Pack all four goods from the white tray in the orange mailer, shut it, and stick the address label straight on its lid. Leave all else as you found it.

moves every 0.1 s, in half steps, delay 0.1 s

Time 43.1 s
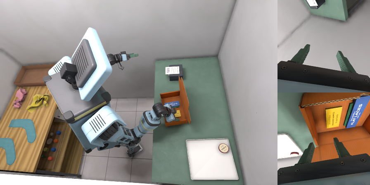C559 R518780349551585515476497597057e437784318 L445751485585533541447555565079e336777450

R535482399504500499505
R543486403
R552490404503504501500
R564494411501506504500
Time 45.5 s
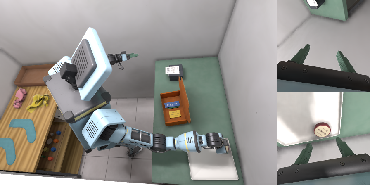C559 R585793305549587501498500600070e482757306 L445751485585533541447555565079e336777450

R504554501
R503554501
R502542499
R500528500
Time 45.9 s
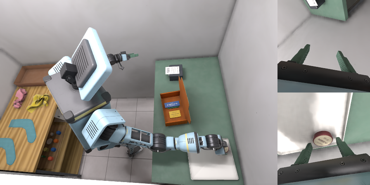C559 R586804306549587501498500600070e482757307 L445751485585533541447555565079e336777450

R500516500
hold
hold
R499500498500500500497
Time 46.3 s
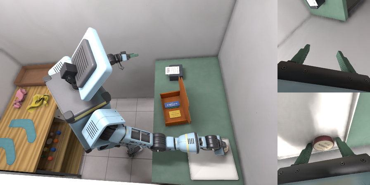C559 R586806306549587501498500600070e482757307 L445751485585533541447555565079e336777450

hold
R500500500500500500497
hold
R500500500500500500497
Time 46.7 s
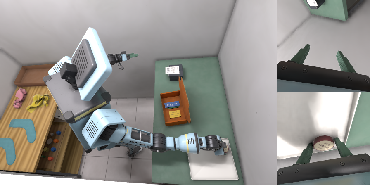C559 R586806306549587501498500600064e482757307 L445751485585533541447555565079e336777450

R500500500
R500500500500500500497
hold
R500500500500500500497
hold
R500500500500500500497
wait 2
R492484500
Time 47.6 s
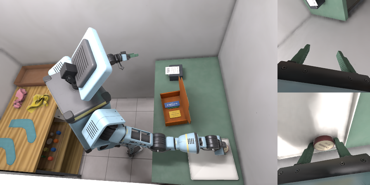C559 R586806306549587501498500600060e482757307 L445751485585533541447555565079e336777450

R482466503
R456456507
R430452511
R412456513498498501500
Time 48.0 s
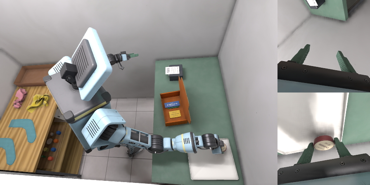C559 R577798307549587501498500600060e475765305 L445751485585533541447555565079e336777450

R404460513499498498500e429554493
R400466515499498496500
R400466517501498496500
R401466518500496494500
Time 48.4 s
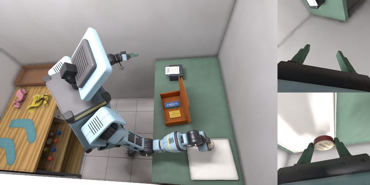C559 R553788310552585501497501600060e458775303 L445751485585533541447555565079e336777450

R403464520500496494500
R405462526502496493500
R406462534502496493500
R411466545502496493500
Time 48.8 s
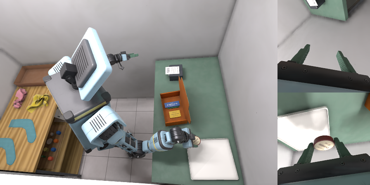C559 R535781315556583503494501600060e444782303 L445751485585533541447555565079e336777450

R419468557503496495500
R431476574503496497500
R442486588501498497500
R455498598500498500500
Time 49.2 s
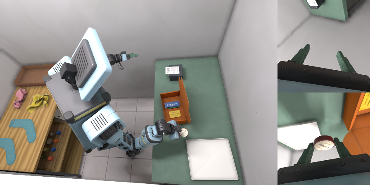C559 R520776330559581505492500600060e435784309 L445751485585533541447555565079e336777450

R469504602501498502500
R479510605500498506500
R483514606500498508500
R486520603499498511500
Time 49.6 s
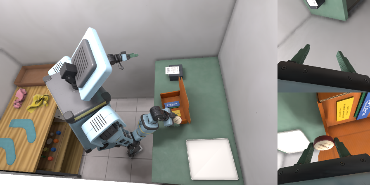C559 R514778355555583506490500600060e435785321 L445751485585533541447555565079e336777450

R489526600498498513500
R494526580497500511500
R496524554499500509500
R498514528
